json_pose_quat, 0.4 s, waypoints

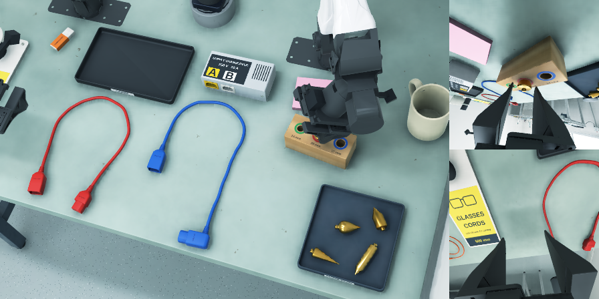R 397 -296 116, -1 -3 -100, -1 100 -3, 75. L 274 334 69, 26 -50 -82, 87 50 -3, 41. Camera 889 510 1271, -39 -26 -89, -32 94 -13
{"right": {"position": [0.397, -0.296, 0.116], "rotation": [0.007, 0.003, -1.000, 0.014], "gripper": 0.075}, "left": {"position": [0.274, 0.334, 0.069], "rotation": [0.249, 0.476, 0.828, -0.160], "gripper": 0.041}}

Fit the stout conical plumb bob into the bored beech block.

{"left": {"position": [0.271, 0.340, 0.094], "rotation": [0.210, 0.480, 0.840, -0.143]}}
